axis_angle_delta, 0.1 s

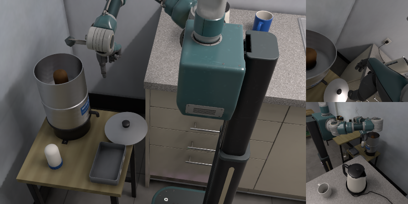R 386 -162 352, 0 1 -100, 8 -100 -1, 66, tips 15 6 124, 24 87 126, 6 87 125, -10 40 66, -21 39 59. Base. Camera 84 771 1189, 9 -68 -72, -99 -15 2

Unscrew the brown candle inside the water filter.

position: 4.7 0.6 2.9; rotation: 0.01 0.01 -1.00 8.5; gripper: 6.6; thumb: 0.0 0.0 0.0; index: 0.0 0.0 0.0; middle: 0.0 0.0 0.0; ring: 0.0 0.0 0.0; little: 0.0 0.0 0.0
base: 0.0 0.0 0.0
